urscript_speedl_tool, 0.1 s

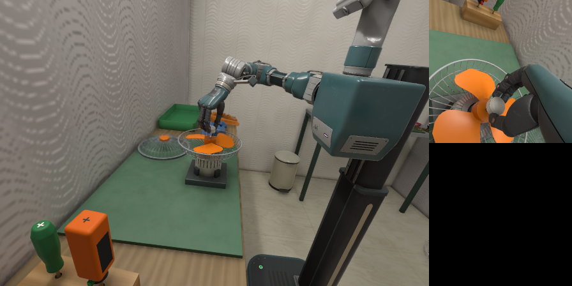R 9 248 675, -1 100 -1, -71 -1 -71, 23, tips 15 28 124, 24 65 126, 7 65 125, -10 43 56, -22 42 51. Base. Camera 464, 3 42 91, 100 -8 0

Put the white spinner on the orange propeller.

speedl(in_tool([-0.004, 0.002, 0.027, 0.00, 0.00, 0.00]), a=5)
rq_move(235)
set_thumb([0.000, -0.015, 0.007])
set_index([0.000, 0.000, 0.000])
set_middle([0.000, 0.000, 0.000])
set_ring([0.000, 0.000, 0.000])
set_little([0.000, 0.000, 0.000])
set_base([0.000, 0.000, 0.00])
